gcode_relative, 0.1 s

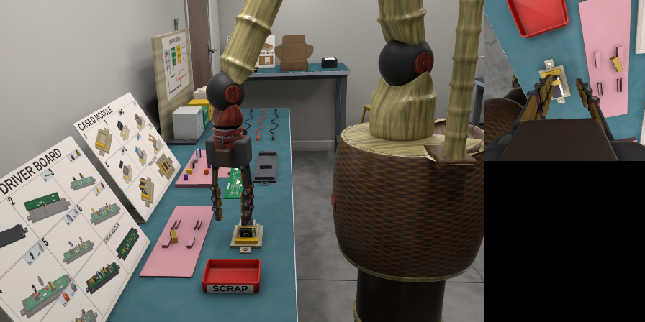R 464 217 893, 0 0 -100, 97 -26 0, 52. Camera 394 1150 1339, 4 -94 -33, -100 -3 -4

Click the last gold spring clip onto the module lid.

G91 G1 X18.9 Y-0.1 Z-0.9 A0.0 B0.1 C-7.2 S52.5
